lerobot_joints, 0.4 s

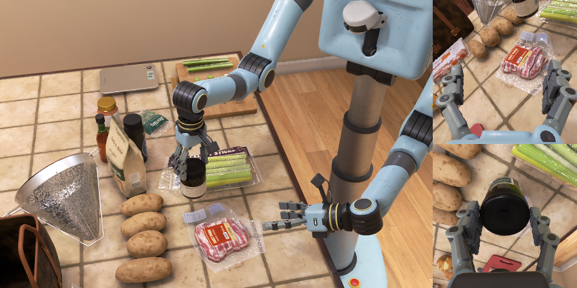R joints 41 3 72 2 -112 106, 576 -266 1090, 2 0 -100, -96 28 -2, 68. L joints 31 -4 58 65 -73 67, 599 -7 1072, 25 -90 -35, -89 -8 -44, 104. Torso joints 663. Camera 1381 370 2062, -62 -43 -66, -56 83 -1
{"right_j1.pos": 40.6, "right_j2.pos": 3.0, "right_j3.pos": 72.4, "right_j4.pos": 2.5, "right_j5.pos": -111.5, "right_j6.pos": 105.6, "right_grip.pos": 65, "left_j1.pos": 31.4, "left_j2.pos": -4.5, "left_j3.pos": 57.6, "left_j4.pos": 64.8, "left_j5.pos": -72.7, "left_j6.pos": 67.5, "left_grip.pos": 100, "t1.pos": 662.7}

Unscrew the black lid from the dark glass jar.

{"right_j1.pos": 47.4, "right_j2.pos": -7.2, "right_j3.pos": 60.7, "right_j4.pos": -5.0, "right_j5.pos": -107.3, "right_j6.pos": 132.1, "right_grip.pos": 56, "left_j1.pos": 27.8, "left_j2.pos": -5.1, "left_j3.pos": 56.8, "left_j4.pos": 75.8, "left_j5.pos": -65.9, "left_j6.pos": 77.2, "left_grip.pos": 100, "t1.pos": 662.8}
